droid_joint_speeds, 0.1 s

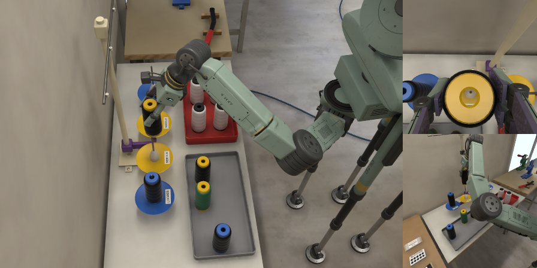R joints -48 115 64 83 85 93 -36, 825 -3 327, 50 -5 -86, -10 -100 0, 50. Torso joints 537. Camera 831 742 1249, -12 -57 -81, -98 18 2

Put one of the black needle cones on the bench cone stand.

[0.00, 0.00, 0.00, 0.00, 0.00, 0.00, 0.00, 0.66, 0.000]
